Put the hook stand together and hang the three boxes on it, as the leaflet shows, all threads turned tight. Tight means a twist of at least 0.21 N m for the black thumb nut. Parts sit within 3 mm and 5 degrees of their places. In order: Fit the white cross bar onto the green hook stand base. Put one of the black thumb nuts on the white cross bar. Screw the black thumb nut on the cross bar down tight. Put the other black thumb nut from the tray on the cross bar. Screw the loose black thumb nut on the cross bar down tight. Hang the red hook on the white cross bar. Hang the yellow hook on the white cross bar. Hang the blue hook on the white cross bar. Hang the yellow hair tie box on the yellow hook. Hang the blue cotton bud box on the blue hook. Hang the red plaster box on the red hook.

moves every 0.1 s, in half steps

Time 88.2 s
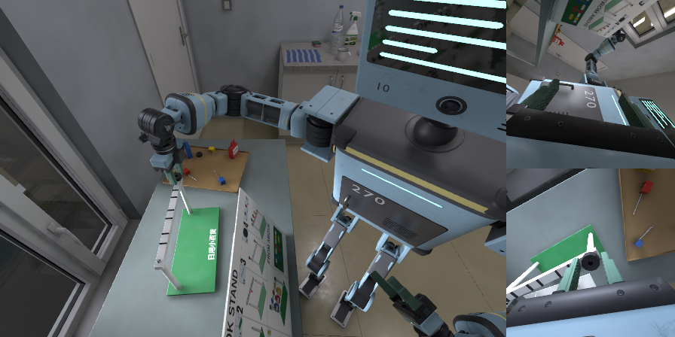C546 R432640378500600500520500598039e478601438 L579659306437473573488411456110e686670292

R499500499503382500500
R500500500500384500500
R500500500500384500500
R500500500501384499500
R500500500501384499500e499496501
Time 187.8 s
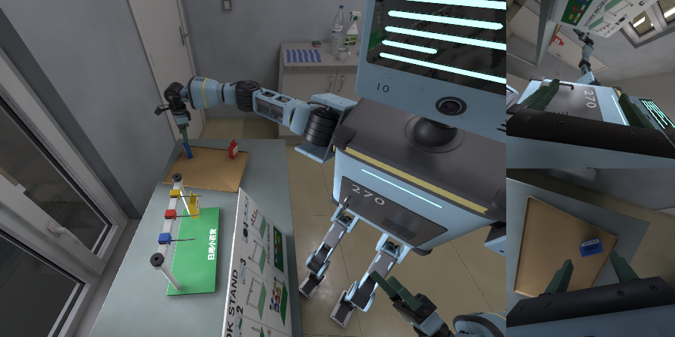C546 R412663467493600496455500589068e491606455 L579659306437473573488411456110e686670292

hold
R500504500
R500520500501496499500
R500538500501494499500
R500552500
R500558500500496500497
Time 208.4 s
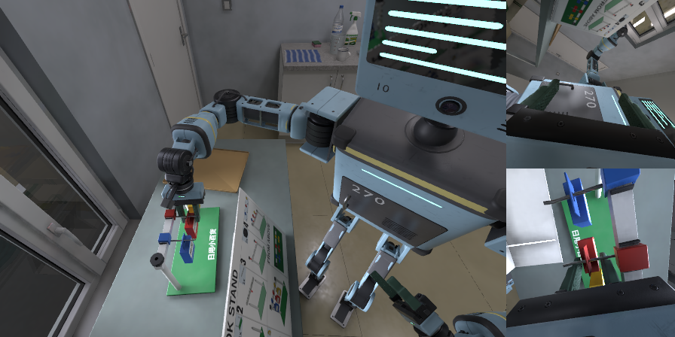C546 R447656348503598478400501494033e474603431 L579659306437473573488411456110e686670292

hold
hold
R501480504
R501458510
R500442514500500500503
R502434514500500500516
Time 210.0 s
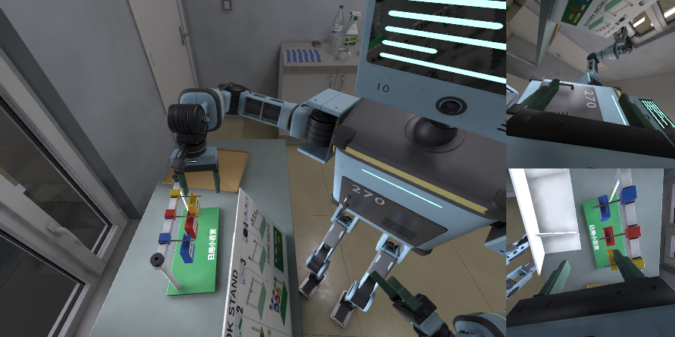C546 R460627352503598478400501494080e476598435 L579659306437473573488411456110e686670292

hold
hold
hold
hold
hold
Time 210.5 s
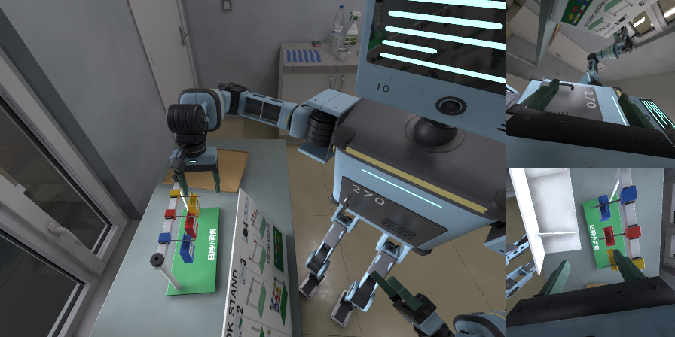C546 R460627352503598478400502494080e476598435 L579659306437473573488411456110e686670292

hold
hold
hold
hold
hold
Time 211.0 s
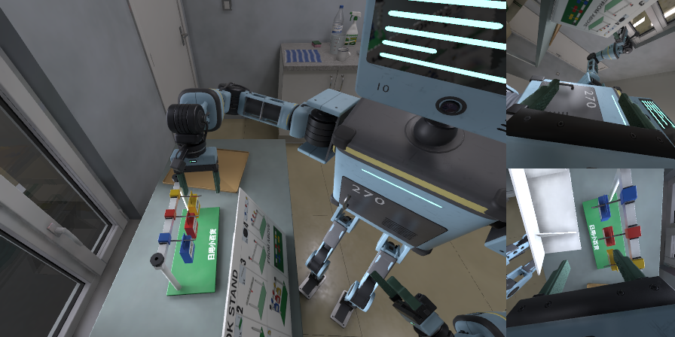C546 R460627352503598478400502494080e476598435 L579659306437473573488411456110e686670292

done
